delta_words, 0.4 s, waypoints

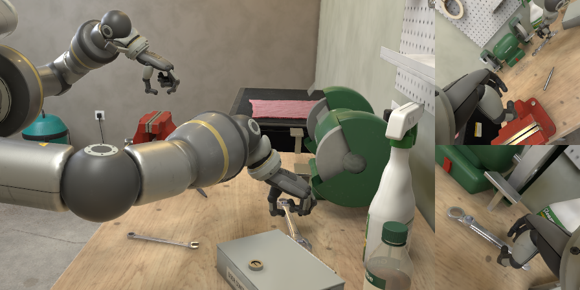R 146 394 780, 5 100 5, 100 -4 -1, 12, tips 14 22 90, 15 57 91, 6 36 62, -8 34 55, -18 32 49. L -134 219 1096, 10 99 -1, -99 10 13, 12, tips 14 -22 90, 14 -57 92, 5 -36 62, -8 -34 56, -17 -33 50. Camera 419, 0 30 95, 100 -1 0

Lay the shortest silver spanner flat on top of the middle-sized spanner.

R left 32 up 16 near 8 cw 13 tipright 1 close 5t500502499i500497499m500500501r500500500l500500500 L right 0 open 1t500500500i500499500m500500499l499500499
